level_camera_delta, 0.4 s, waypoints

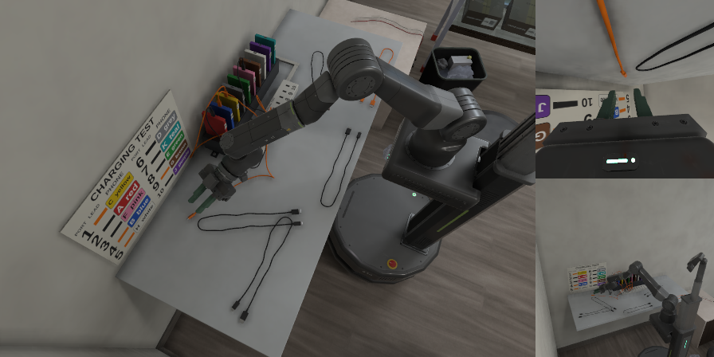R -213 935 392, -69 50 -52, 61 0 -79, 32. Base. Camera 991, 0 89 46, 100 0 0

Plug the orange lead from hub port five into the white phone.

R498504500500500500500 B500500500
